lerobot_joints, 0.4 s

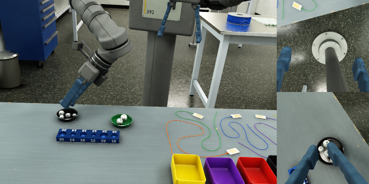R joints 96 9 -119 66 -136 109 -62, 667 -186 61, 19 -56 -80, -97 2 -24, 19. L joints 111 38 -90 120 -106 113 -142, 399 118 245, 0 0 -100, -13 -99 0, 124. Camera 1300 179 480, -86 -19 -47, -24 97 6
{"right_j1.pos": 96.3, "right_j2.pos": 9.0, "right_j3.pos": -119.3, "right_j4.pos": 66.1, "right_j5.pos": -136.2, "right_j6.pos": 108.8, "right_j7.pos": -61.7, "right_grip.pos": 15, "left_j1.pos": 111.3, "left_j2.pos": 38.1, "left_j3.pos": -90.1, "left_j4.pos": 120.1, "left_j5.pos": -106.3, "left_j6.pos": 113.5, "left_j7.pos": -142.1, "left_grip.pos": 100}

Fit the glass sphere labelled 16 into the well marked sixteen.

{"right_j1.pos": 96.0, "right_j2.pos": 8.8, "right_j3.pos": -120.3, "right_j4.pos": 66.1, "right_j5.pos": -136.6, "right_j6.pos": 107.9, "right_j7.pos": -63.4, "right_grip.pos": 15, "left_j1.pos": 111.2, "left_j2.pos": 38.1, "left_j3.pos": -90.1, "left_j4.pos": 120.1, "left_j5.pos": -106.3, "left_j6.pos": 113.5, "left_j7.pos": -142.1, "left_grip.pos": 100}
